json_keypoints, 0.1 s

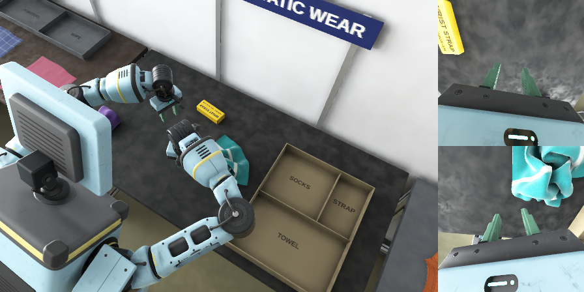R 486 -153 113, 1 0 -100, 35 -94 1, 44. L 630 34 115, 0 0 -100, -95 30 0, 45. Base. Camera 64 -557 1184, 44 28 -85, 54 -84 0
{"right": {"points": [485.1, -152.5, 232.6, 475.1, -123.0, 112.4, 497.4, -182.8, 112.8]}, "left": {"points": [629.6, 33.9, 234.9, 598.8, 43.8, 114.9, 660.7, 24.4, 115.0]}, "base": [0.0, 0.0, 0.000]}

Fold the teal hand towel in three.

{"right": {"points": [486.0, -153.2, 232.1, 475.9, -123.6, 111.9, 498.2, -183.4, 112.2]}, "left": {"points": [630.4, 33.1, 234.4, 599.5, 43.2, 114.4, 661.4, 23.7, 114.4]}, "base": [14.4, -23.5, -0.001]}
